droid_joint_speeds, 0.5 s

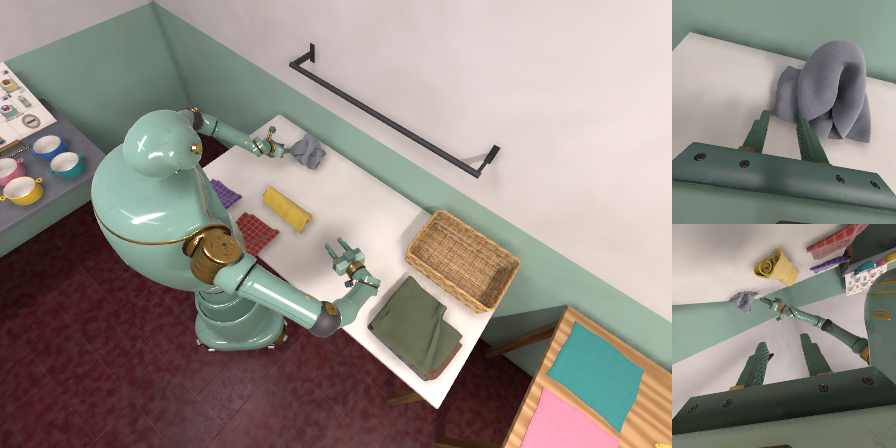R joints 58 56 -95 72 -28 80 35, 422 -226 193, 0 98 -18, -100 1 8, 45. L joints 43 49 -78 77 8 -47 108, 554 404 58, 74 23 -64, 29 -96 -1, 38. Torso joints 428. Base. Camera 63 -667 1288, 32 40 -86, 83 -55 6

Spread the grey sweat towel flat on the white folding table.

[0.00, 0.00, 0.00, 0.00, 0.00, 0.00, 0.00, 0.59, 0.04, -0.07, -0.01, -0.21, -0.02, 0.16, -0.06, 0.66, 0.000, 0.000, 0.000, 0.000]
